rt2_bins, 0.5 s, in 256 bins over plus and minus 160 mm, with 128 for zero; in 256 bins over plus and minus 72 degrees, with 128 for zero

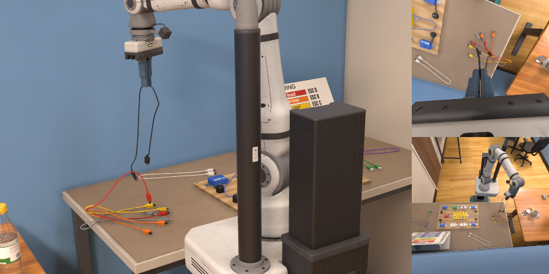R 444 170 1258, 1 -1 -100, -47 88 -2, 3. Base. Camera -1044 737 1576, 85 -43 -29, -46 -89 -3

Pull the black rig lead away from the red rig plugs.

0 128 128 130 128 128 128 244 128 128 128
